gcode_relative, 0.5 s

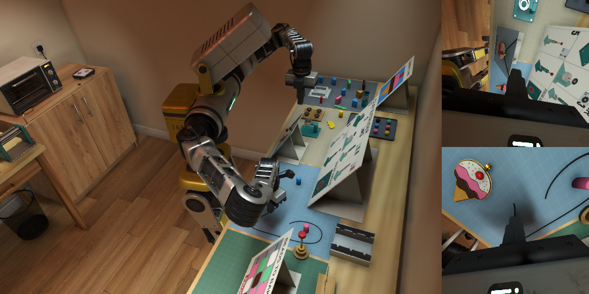R 269 -170 42, 0 0 -100, 82 -57 0, 0. L 330 199 272, 0 0 -100, 98 -20 0, 0. Base. Camera 420 -918 982, -29 72 -64, 95 28 -12

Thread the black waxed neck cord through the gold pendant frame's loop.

T1 G91 G1 X20.7 Y19.2 Z-6.4 A0.0 B0.0 C20.8 S0.0
